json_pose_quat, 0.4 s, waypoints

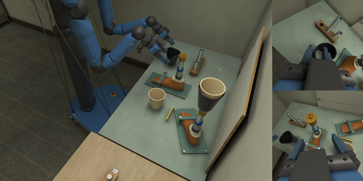R 520 -131 297, 70 13 -70, 17 -99 -1, 94. L 561 195 178, 71 5 -70, 23 -96 17, 36. Base. Camera 491 -1100 1044, -10 67 -74, 99 15 0
{"right": {"position": [0.520, -0.131, 0.297], "rotation": [0.036, -0.920, -0.077, -0.383], "gripper": 0.094}, "left": {"position": [0.561, 0.195, 0.178], "rotation": [0.032, 0.911, 0.139, 0.387], "gripper": 0.036}, "base": [0.000, 0.000, 0.000]}

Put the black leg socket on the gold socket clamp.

{"right": {"position": [0.487, -0.144, 0.288], "rotation": [0.032, -0.920, -0.079, -0.383]}, "left": {"position": [0.562, 0.195, 0.170], "rotation": [0.034, 0.909, 0.146, 0.390]}}
